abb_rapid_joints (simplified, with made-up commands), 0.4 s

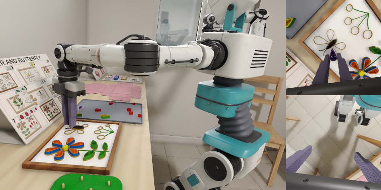R joints -16 138 45 123 -41 80 -125, 312 -203 273, 0 0 -100, 0 100 0, 128. L joints 106 97 -110 85 -91 86 -87, 322 630 51, 0 -1 -100, -97 -26 0, 22. Torso joints 319. Base. Camera -318 856 370, 71 -65 -28, -65 -75 9
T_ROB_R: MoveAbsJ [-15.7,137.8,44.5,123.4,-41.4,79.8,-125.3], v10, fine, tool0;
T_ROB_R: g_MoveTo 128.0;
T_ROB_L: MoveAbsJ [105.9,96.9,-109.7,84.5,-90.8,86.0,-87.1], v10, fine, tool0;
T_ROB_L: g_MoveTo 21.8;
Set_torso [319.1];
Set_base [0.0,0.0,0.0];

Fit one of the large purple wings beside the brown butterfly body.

T_ROB_L: MoveAbsJ [105.1,96.9,-109.9,83.2,-91.1,84.8,-89.7], v30, fine, tool0;
T_ROB_L: g_MoveTo 17.2;
